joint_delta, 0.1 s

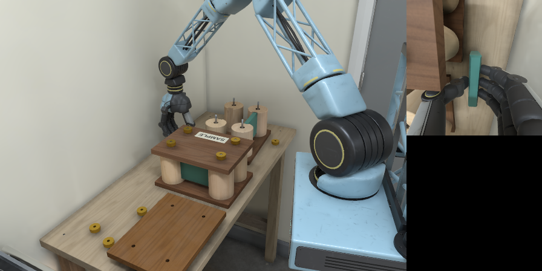R joints 49 44 17 95 -17 44 -11, 626 -427 93, -1 1 -100, 98 -22 -1, 16, tips 0 -21 175, 30 19 178, 0 18 178, -30 18 178. Torso joints 504. Base. Camera 197 785 754, 23 -85 -47, -97 -25 -3

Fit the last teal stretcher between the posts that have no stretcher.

R500499500500500501500485t500525488i500485494m500485494r500485494
